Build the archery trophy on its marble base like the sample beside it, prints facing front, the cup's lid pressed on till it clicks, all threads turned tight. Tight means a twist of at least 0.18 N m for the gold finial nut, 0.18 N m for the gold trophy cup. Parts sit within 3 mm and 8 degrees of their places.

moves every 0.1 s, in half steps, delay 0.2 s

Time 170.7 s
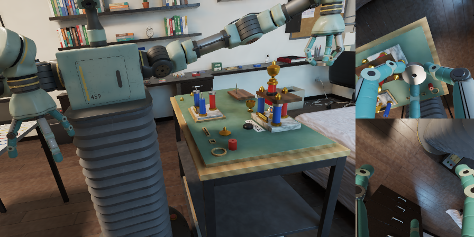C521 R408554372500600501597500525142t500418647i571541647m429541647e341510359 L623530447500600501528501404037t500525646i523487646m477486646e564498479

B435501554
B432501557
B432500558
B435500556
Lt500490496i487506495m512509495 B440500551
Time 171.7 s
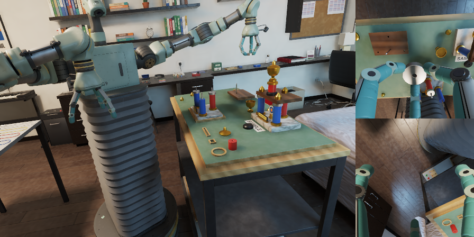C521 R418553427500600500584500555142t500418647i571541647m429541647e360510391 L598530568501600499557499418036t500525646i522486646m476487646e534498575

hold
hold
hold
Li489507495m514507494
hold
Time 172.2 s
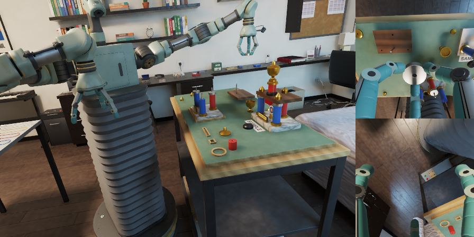C521 R419554426500600500583500555142t500418647i571541647m429541647e361510391 L598530567500600500558500418036t500525646i522486646m476487646e533498577

hold
hold
hold
hold
hold
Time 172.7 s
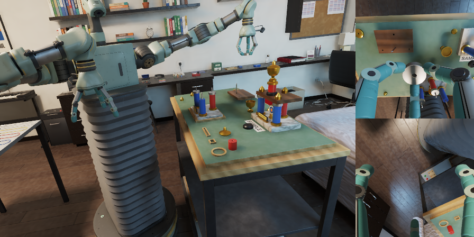C521 R419553427500600500583500555142t500418647i571541647m429541647e360510391 L598530569500600500558500418036t500525646i523487646m476486646e533498577

hold
L492474499
L487456489
L474462461
L455488430m512508495e491504524
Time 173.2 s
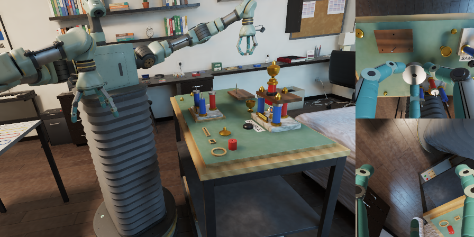C521 R419553427500600500583500555142t500418647i571541647m429541647e361510391 L598528568500600500558500418036t500525646i523487646m477486646e533496576

L440518408
R497498501 L429534397
L424542395
L419544396
L413546400
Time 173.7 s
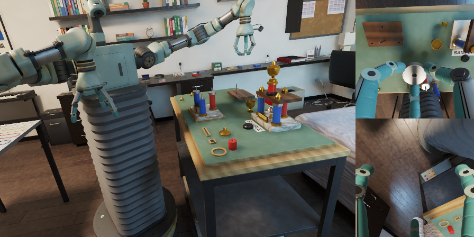C521 R419553427500600500583500555142t500418647i571541647m429541647e361510391 L587530550501600500557500418036t500525646i523487646m476486646e531501582

L405546405
L397546415
L392546424
L386546434
L380546443
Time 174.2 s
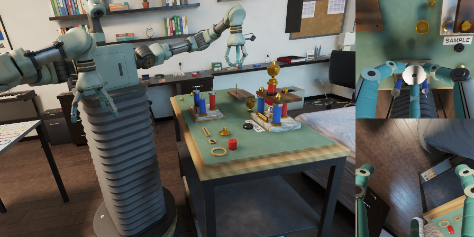C521 R419554427500600500583500555142t500418647i571541647m429541647e361510391 L568541531501600501558500418036t500525646i523487646m476486646e532510584

L375546452
L372546459
L371546468
L371546474
L379544481
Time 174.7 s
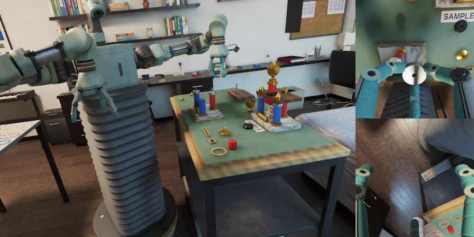C521 R419554427500600500583500555142t500418647i571541647m429541647e361510391 L543551521501600501557500418036t500525646i523487646m476486646e531514586

L390542485
L421542490
L453542493
L480532497
hold
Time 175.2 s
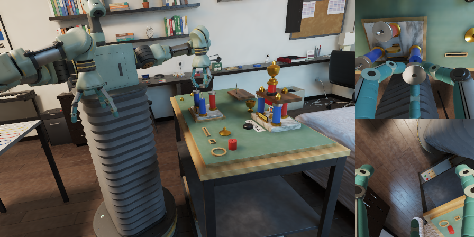C521 R419554427500600500583500555142t500418647i571541647m429541647e361510391 L523561517501600501558500418036t500525646i523487646m476486646e531515586

hold
L497498501
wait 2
L497498501
L497500501
L498504499
L498504499
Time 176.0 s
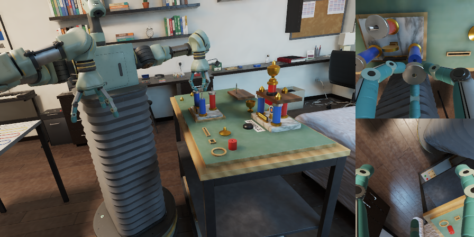C521 R419554427500600500583500555142t500418647i571541647m429541647e361510391 L522563517500600500558500418036t500525646i523487646m476486646e531516586

L500506500
L500506500
L497508501
L497508501
L496508500
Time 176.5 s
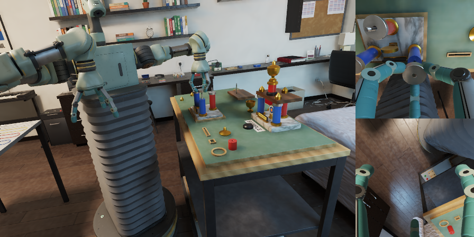C521 R419554427500600500583500555142t500418647i571541647m429541647e361510391 L523565517500600500558500418036t500525646i523487646m476486646e531516586

L497508501
L497508501
L497510501
L497508501
hold
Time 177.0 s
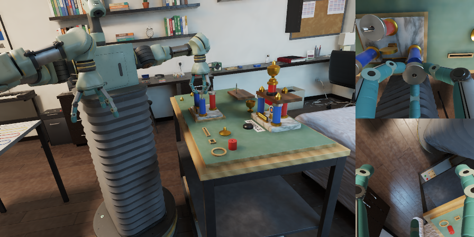C521 R419554427500600500583500555142t500418647i571541647m429541647e361510391 L523567517500600500558500418036t500525646i523487646m476486646e531517586

hold
hold
L497512501
L497524501
L497530501
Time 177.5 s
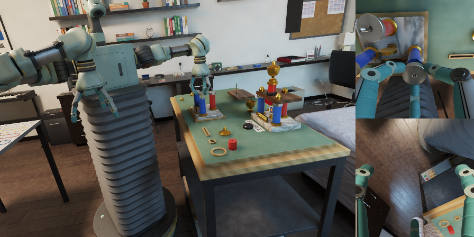C521 R419554427500600500583500555142t500418647i571541647m429541647e361510391 L523569517500600500558500418036t500525646i522487646m476486646e531517587

L497526501
L497518501
L497512501
hold
hold
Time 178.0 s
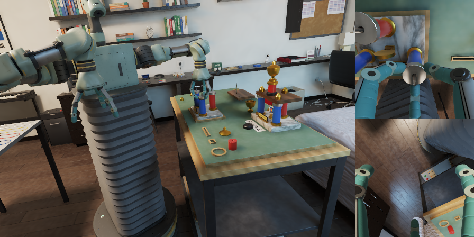C521 R419554427500600500583500555142t500418647i571541647m429541647e361510391 L523575517500600500558500418036t500525646i522487646m476487646e531518587

hold
Lt500492497i491505496m510506496
L497500501t500497499i497502499m503502499
Lt500501500i501500500m499500500
L497496501t500502500i502499500m498499500
L497486501t500503500i503498500m497498500
L497472501t500504500i504498500m497498500
L496450499t500508500i506497500m494496500
L496434500m496498500
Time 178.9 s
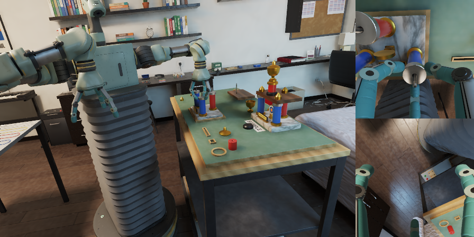C521 R419554427500600500583500555142t500418647i571541647m429541647e361510391 L523574517500600500558500418044t500529646i526485646m473485646e531518587

L496444500m497498500
hold
hold
hold
hold
